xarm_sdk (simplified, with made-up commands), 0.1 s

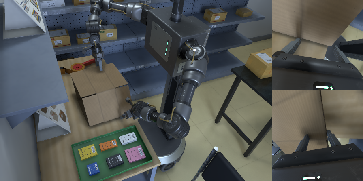R 433 -258 167, 0 27 -96, 1 -96 -27, 61. L 364 106 17, 4 -57 -82, -100 -9 1, 110. Base. Camera 807 938 1123, -36 -63 -68, -89 45 6
right.set_servo_cartesian([433.4, -258.1, 167.2, -164.1, 0.0, 0.6])
right.set_gripper_position(472)
left.set_servo_cartesian([363.8, 105.9, 17.0, 179.2, -34.7, -84.3])
left.set_gripper_position(850)
base.move(0.0, 0.0, 0.0)

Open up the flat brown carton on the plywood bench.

right.set_servo_cartesian([433.1, -239.6, 185.4, -163.9, 0.1, 0.8])
right.set_gripper_position(462)
left.set_servo_cartesian([364.4, 92.8, 17.6, 179.3, -46.4, -87.9])
base.move(-0.1, 0.0, 0.0)
